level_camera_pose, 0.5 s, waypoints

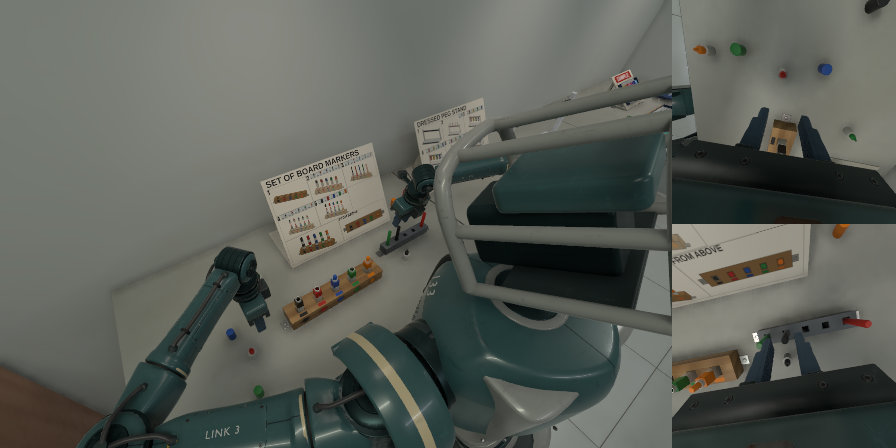R 210 688 702, -14 97 21, 83 0 56, 30. L -190 670 349, 0 100 -1, -56 1 83, 42. Base. Camera 811, 0 71 71, 100 0 0
R553672426486597521583500556030 L452667337500600499444501583042 B500500500

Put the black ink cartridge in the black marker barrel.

R553678425487597520583500556008
